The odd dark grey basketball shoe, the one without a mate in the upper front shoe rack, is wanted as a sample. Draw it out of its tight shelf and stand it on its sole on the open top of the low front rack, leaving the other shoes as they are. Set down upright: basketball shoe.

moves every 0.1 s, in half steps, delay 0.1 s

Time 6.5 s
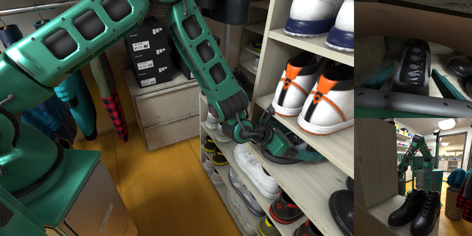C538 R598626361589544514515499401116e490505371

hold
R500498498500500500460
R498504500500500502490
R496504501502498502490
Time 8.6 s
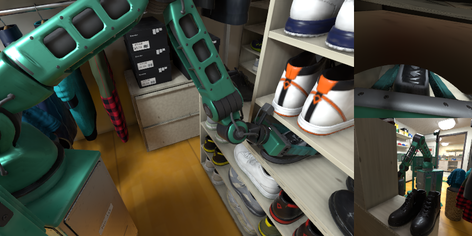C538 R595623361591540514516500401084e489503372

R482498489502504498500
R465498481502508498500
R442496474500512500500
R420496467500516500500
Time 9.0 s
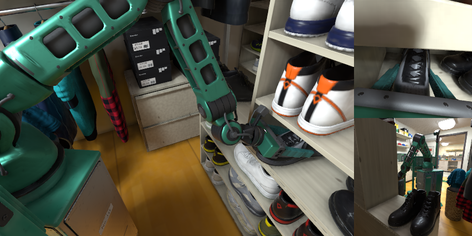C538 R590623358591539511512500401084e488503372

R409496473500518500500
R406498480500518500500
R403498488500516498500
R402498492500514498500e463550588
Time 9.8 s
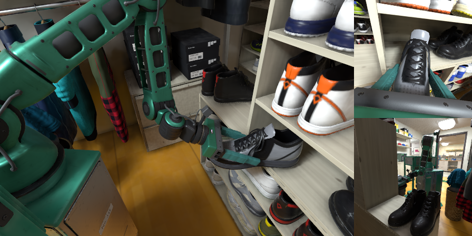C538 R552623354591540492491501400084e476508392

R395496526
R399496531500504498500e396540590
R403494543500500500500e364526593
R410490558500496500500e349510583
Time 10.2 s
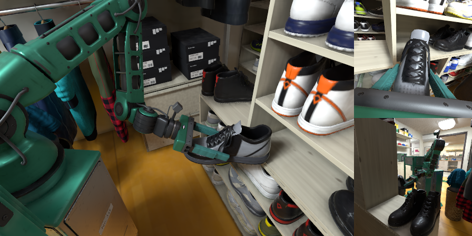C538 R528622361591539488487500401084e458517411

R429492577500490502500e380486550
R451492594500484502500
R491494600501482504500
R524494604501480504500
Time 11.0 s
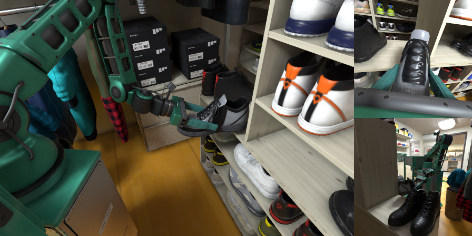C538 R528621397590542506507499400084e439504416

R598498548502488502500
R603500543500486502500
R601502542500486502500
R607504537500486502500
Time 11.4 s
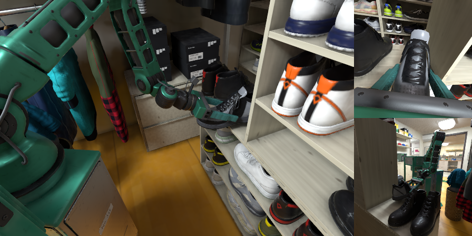C538 R549622407589543515516499401084e453498406

R604506535500484500500
R602508531500484500500
R595514530502486502500
R587514526502486502500
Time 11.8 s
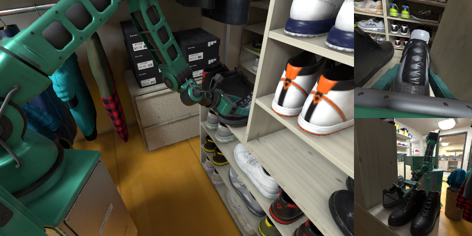C538 R570624415587543523526499404084e465499397

R563516517500488500500
R546518507500492500500
R521518505
R508516497
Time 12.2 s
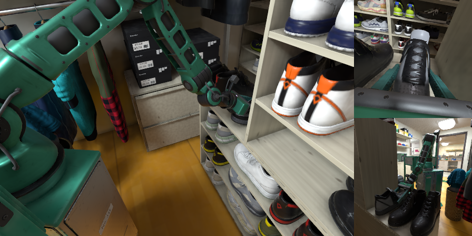C538 R582627419585544529533500406084e473505394

R500510498
R499508496
hold
hold
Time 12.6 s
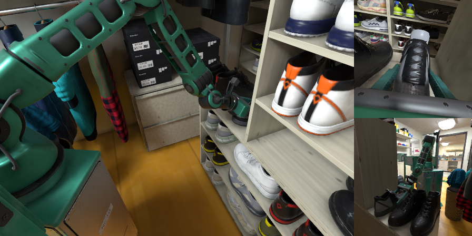C538 R583629419585543529533499406084e474507394

R500498498500500500500
hold
hold
hold
hold
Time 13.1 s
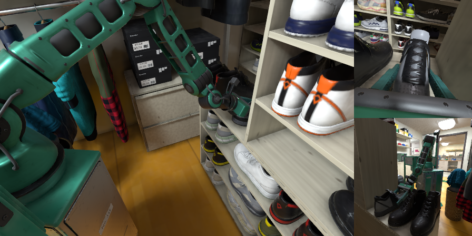C538 R583629419585543529533499406084e474507394

R500496498
hold
hold
hold
R500498498500500500534
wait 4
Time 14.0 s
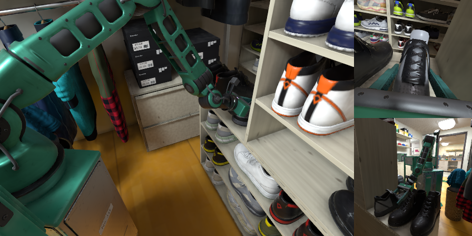C538 R583629419585543529533499406104e474507394

hold
R498498498
R489498494500500502500
R478496489501500504500
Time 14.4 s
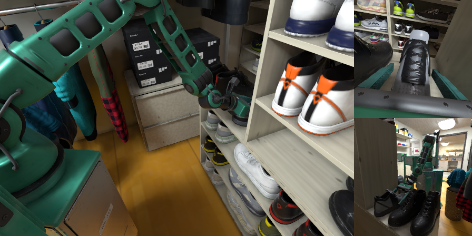C538 R583629419585543529533499406118e473507394

R459484482501500504500
R440472479501498504500
R423460471499500504500
R419458470499500504500
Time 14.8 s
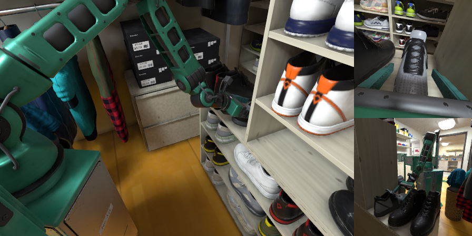C538 R573625415584546530533500406118e470501393

R412456469499500504500
R414458466499500506500
R415458470499500506500
R421458469499500504500
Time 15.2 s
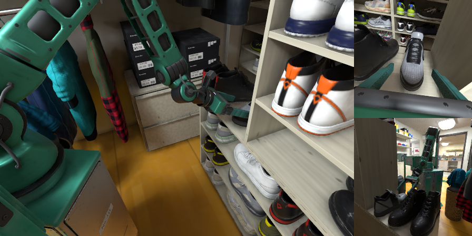C538 R554617409582549529533500406118e462487391

R438470477499500504500
R457476482498500502500
R478488489
hold
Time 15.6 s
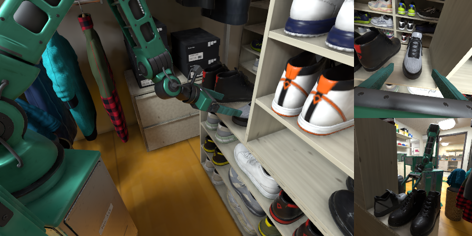C538 R543611405581551529533500406118e455478389

hold
hold
hold
hold
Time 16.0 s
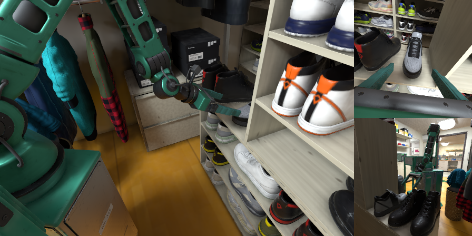C538 R542611404581551529533500406118e454477389

hold
hold
hold
hold
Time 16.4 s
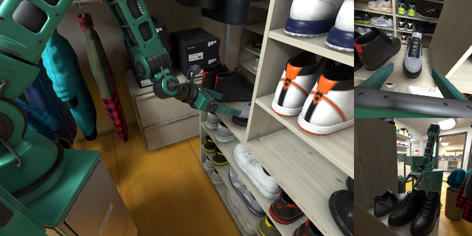C538 R542611404581551529533500406118e454477389

done
